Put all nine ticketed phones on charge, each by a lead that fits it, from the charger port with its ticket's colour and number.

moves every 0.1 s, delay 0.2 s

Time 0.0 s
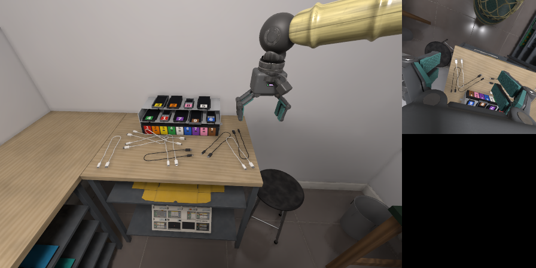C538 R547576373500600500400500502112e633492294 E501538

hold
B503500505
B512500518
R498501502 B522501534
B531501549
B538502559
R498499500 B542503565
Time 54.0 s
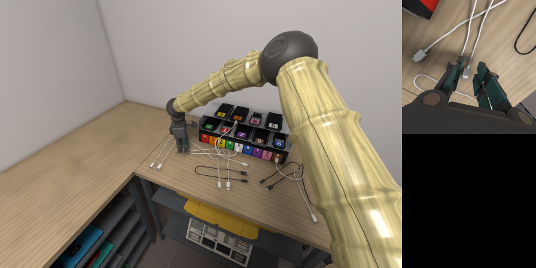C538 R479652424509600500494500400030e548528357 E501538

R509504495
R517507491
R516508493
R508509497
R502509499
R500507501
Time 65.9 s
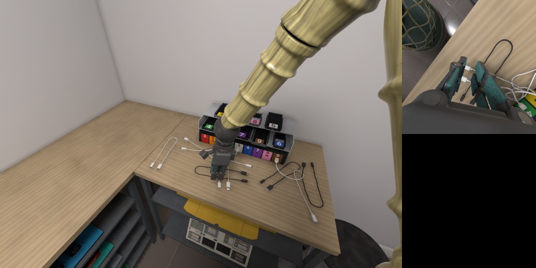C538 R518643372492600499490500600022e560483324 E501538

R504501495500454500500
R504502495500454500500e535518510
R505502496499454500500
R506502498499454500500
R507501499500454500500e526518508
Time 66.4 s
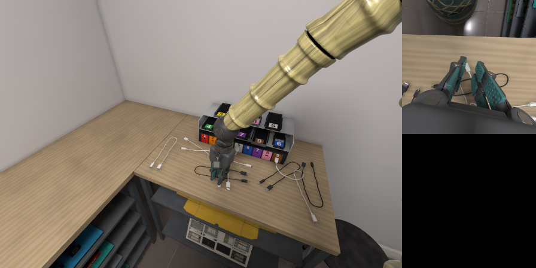C538 R520644369496600493413500549022e583493331 E501538

R506501499501454500500e525518507
R506502500500454500500e522518507
R506502502500454500500e520518506
R505502503500454500500e518516505
R505501503500454500500e516515505
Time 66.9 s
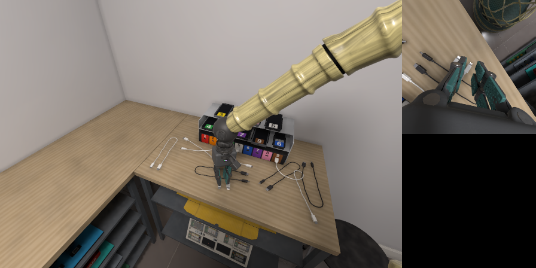C538 R523645369503600492407500463022e596503335 E501538

R504501504500454500500e516514504
R503501506501454500500e513514504
R502502506501454500500e512514504
R501502506500454500500e511513503
R500502506500453500500e510513503
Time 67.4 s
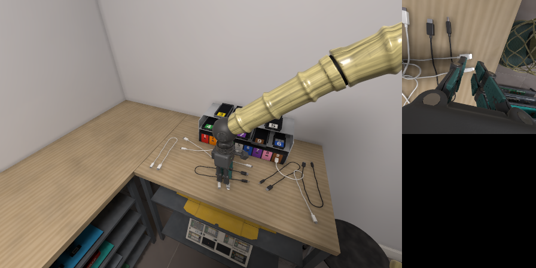C538 R526646371508600497460500408022e603510336 E501538

R499502506501454500500e510512502
R497501506501454500500e510512502
R496501506500453500500e510512502
R496502505500454500500e510512502
R495502504501454500500e510512502
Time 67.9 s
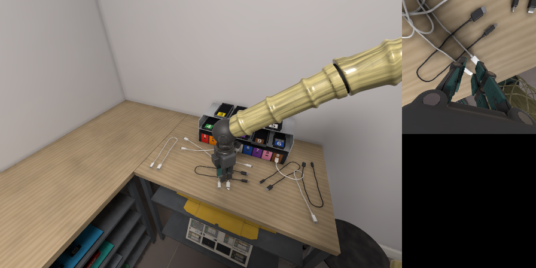C538 R525647374507600504545500411022e609516338 E501538

R494502503501454500500e510512502
R494504502500456500500e509512502
R495510501500467500500e505513504
R497515501500480500500e501513506
R499511500500491500500
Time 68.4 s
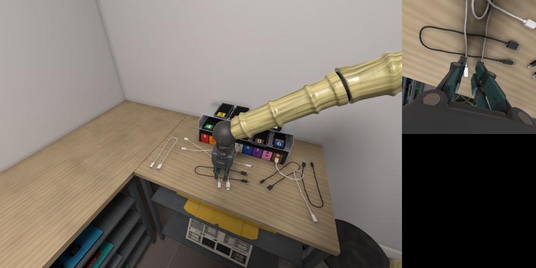C538 R523648377502600508597500477022e614523339 E501538

hold
hold
hold
R499507500500500500500
R498513499
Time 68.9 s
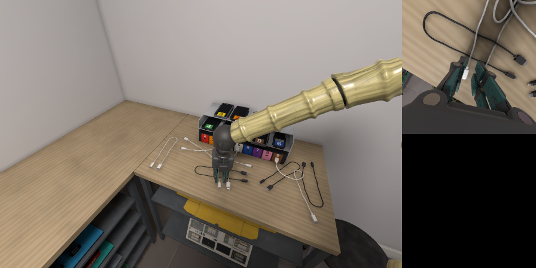C538 R522652377501600509600500495022e615526341 E501538

R498514499
R498511500
R499507500
R500504500
R500502500
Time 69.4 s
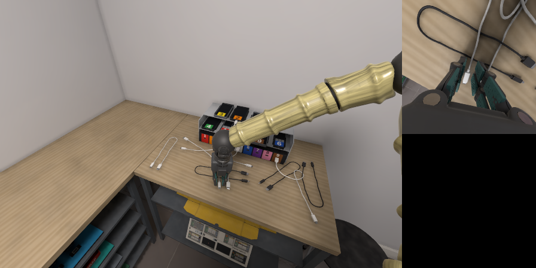C538 R521658377501600508600500495022e612529343 E501538

hold
hold
R500502500500500500478
hold
hold
hold
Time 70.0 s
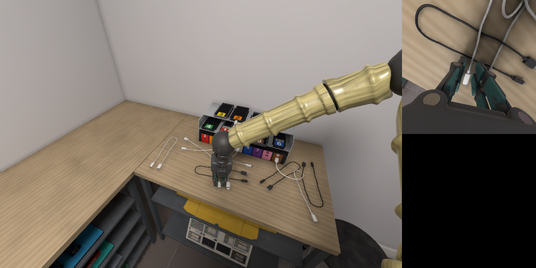C538 R521659377501600508600500495013e612529344 E501538

R500493500e505499497
R501478500e509491491
R504464504501509500500e510481485
R510459511500524500500e508477483
R513464514500535500500e505478484
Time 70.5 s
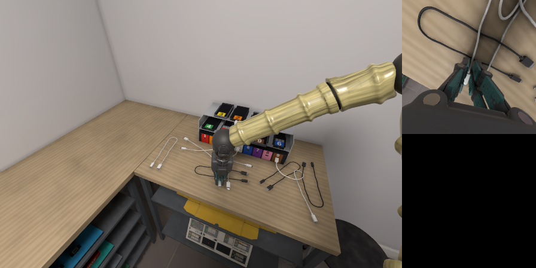C538 R522653377501600509600500493011e615525340 E501538

R514473514500541500500e500480488
R514482512500543500500e496482491
R513486511499544500500e494485493
R512489510499544500500e493487495
R512491511500544499500e493488496
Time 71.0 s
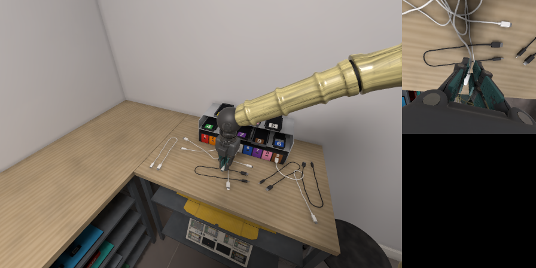C538 R529637384505600506571501430011e615515333 E501538

R511492511500543499500e492489497
R511494511500544500500e491489497
R510495512500544500500e491489498
R509497511500544500500e490491500
R508498512500543499500e489492500
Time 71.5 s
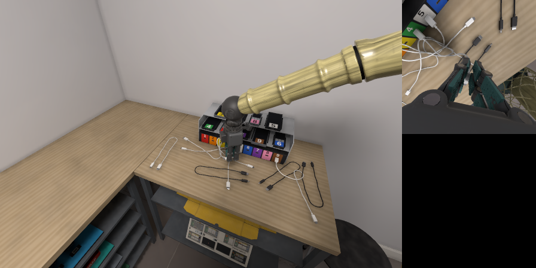C538 R536633390508600500496500400011e611509331 E501538

R507499513500544499500e488492500
R506499513500543500500e488492500
R506499514500544500500e488492501
R505500514500544500500e487493502
R504500516500544500500e486493502
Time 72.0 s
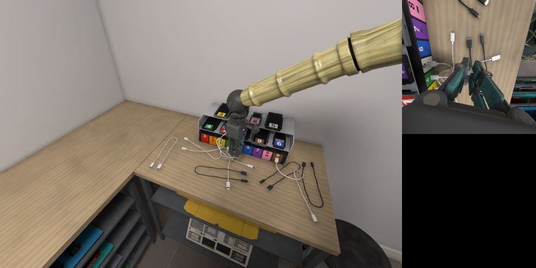C538 R540632396506600493424500435011e605505332 E501538

R504500518500544500500e485494502
R506501520500544500500e485496503
R508506524501540500500e486500506
R510513527501534500500
R510515528500523500500
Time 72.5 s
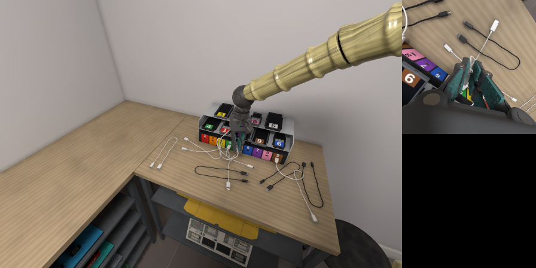C538 R543633407499600491401500513011e597503334 E501538

R510511525500510500500
R508504517
R504500507
hold
R499500500
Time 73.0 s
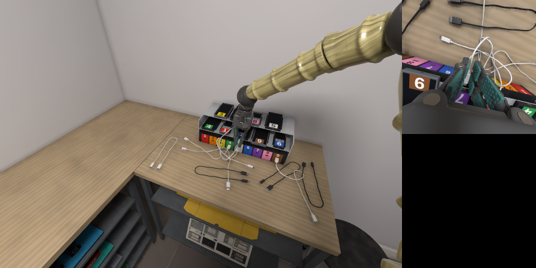C538 R548638418496600492409500540011e595508339 E501538

hold
hold
hold
hold
hold
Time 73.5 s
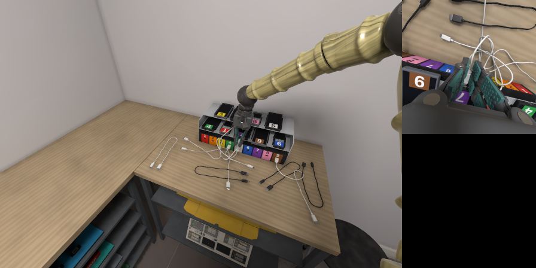C538 R548638419496600492408500540011e595508339 E501538

R499499500
hold
hold
hold
R501500501
R502500502
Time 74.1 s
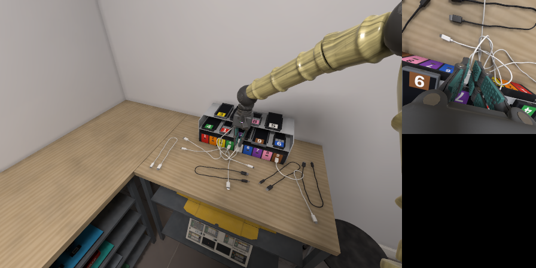C538 R548638419496600492408500540011e595508339 E501538

R502500503
R502500504
R502500505
R502499505
hold
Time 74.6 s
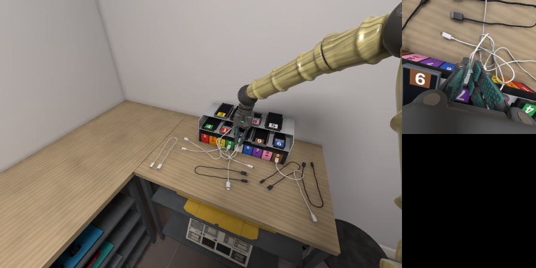C538 R549638421496600492408500540011e595509340 E501538

hold
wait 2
R501500504
R502500506
R503499507
R503499507
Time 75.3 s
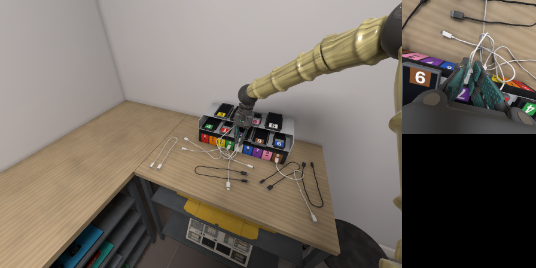C538 R549638422496600491408500540011e595510341 E501538

Re502502501
hold
R501500502
R500500499
hold
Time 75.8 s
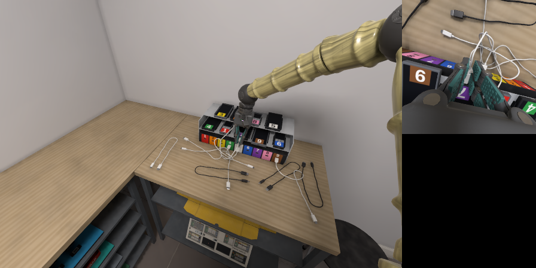C538 R550638422496599490409500540011e596511341 E501538

R500499499
hold
hold
R499500499500501500511
hold
hold
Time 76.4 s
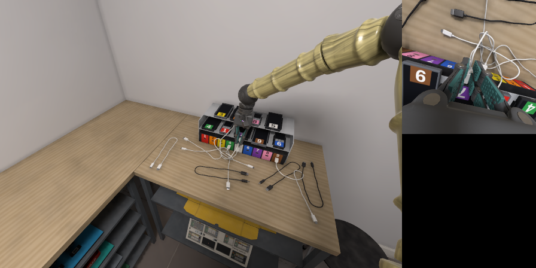C538 R550638422496600492408500540011e595510340 E501538

R500499500
R500497500
R498485496
R498472490500502500500
R503463480500511500500e507472475
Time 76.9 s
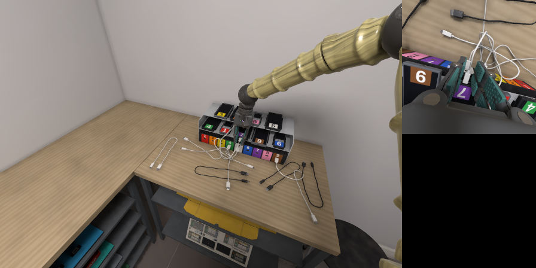C538 R549638421496600492409500541022e595509340 E501538

R509464470500522500500e508465467
R513471468500533500500e502463465
R512479471499540500500e494465468
R512492474499542500500e488471474
R512505476499543500500e483477481
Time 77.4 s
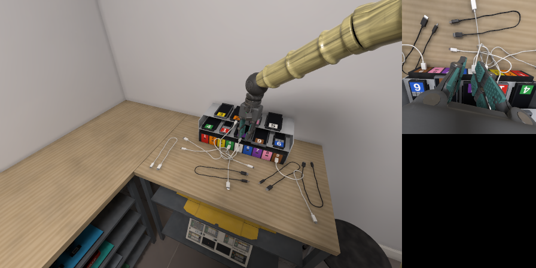C538 R553620409493600495431499572022e596490323 E501538

R510521484499543500500e475487496
R505532494499542500500e469497510
R502540501499542500500e464505520
R501542505500541499500e463510523
R501542504500533499500
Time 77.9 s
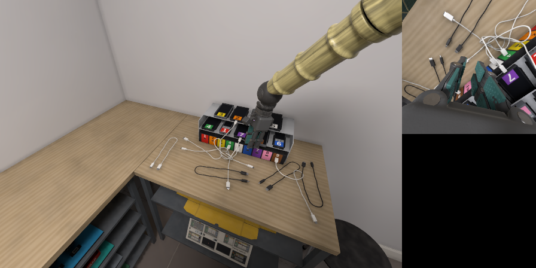C538 R558629400491600500505500600022e582485322 E501538

R501541502500523500500
R501535502501513500500
R500526501
R499513499
R499503499
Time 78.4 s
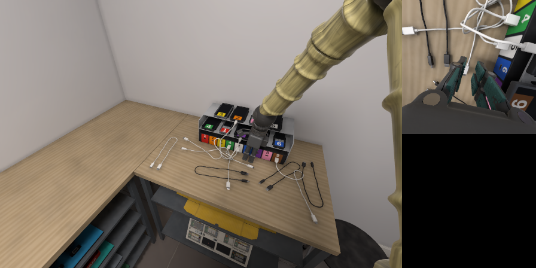C538 R559649402492600504549500587022e572492332 E501538

hold
hold
R499507499
R498513499500501500500
R499515499
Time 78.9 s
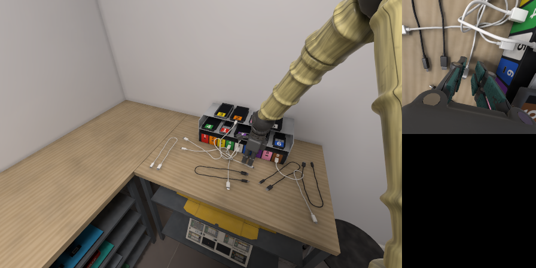C538 R558652402493600505549500587022e572494334 E501538

R499511500
R500507500
R500504500
R500502500
hold
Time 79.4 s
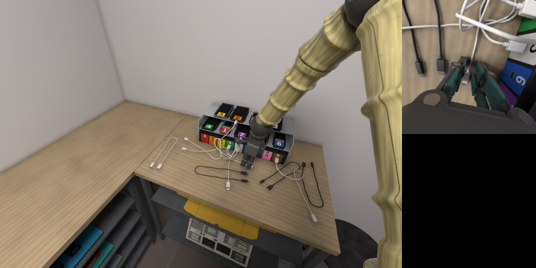C538 R558659402493600505550500587022e571498338 E501538

hold
R500502499500500500478
hold
hold
hold
R500494501
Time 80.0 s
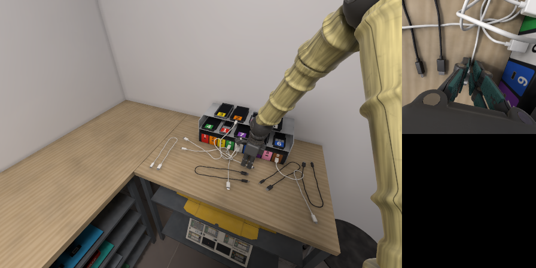C538 R558659401493600504550500587011e570498338 E501538

R501479501e506487488
R505463499500493500500
R511452496500481500500
R515454495500470500500
R518460495499463500500e548488473
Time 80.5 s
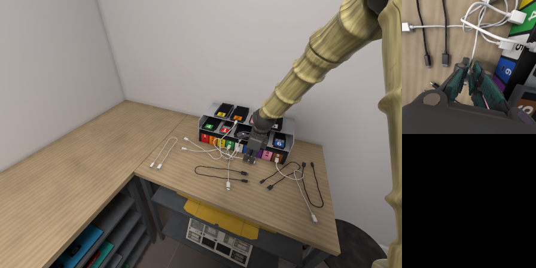C538 R560648401493600504543500590011e573493333 E501538

R519466495499459500500
R520468497499457500500
R521470501500457500500
R523472508500457500500e546512487
R524480516500457500500e542520496
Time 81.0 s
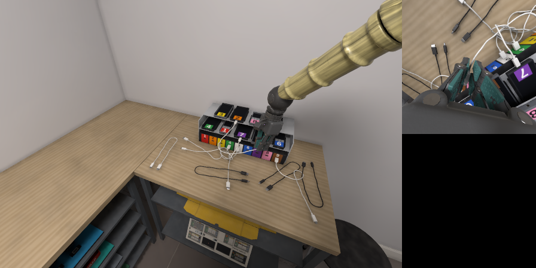C538 R569627399492600498471500596011e597487319 E501538

R524490525500457499500e533527507
R520501530500462499500
R517511532500472500500
R514514529500483500500
R511509525
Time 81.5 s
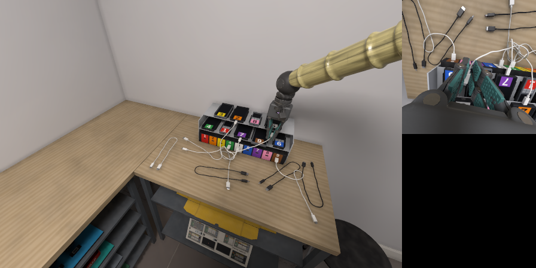C538 R583622412495600492412500547011e618501321 E501538

R507503517501498499500
R502500508
R499499501501500500500
hold
hold
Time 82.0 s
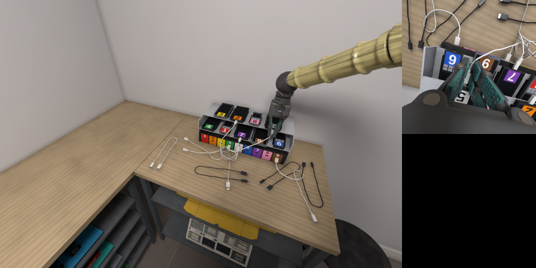C538 R586625420496600492409500540011e617506326 E501538

R500500500
hold
hold
hold
hold
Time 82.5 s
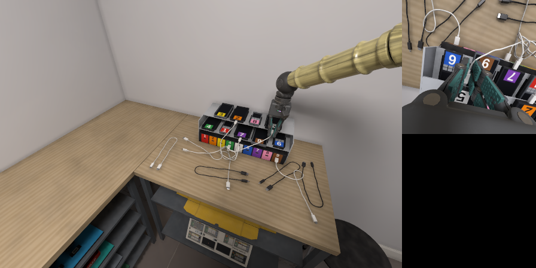C538 R586625420496600492409500541011e617506325 E501538

hold
hold
R500499501
R500500502e502503501
R501500503e502504502
R502500505e501504502
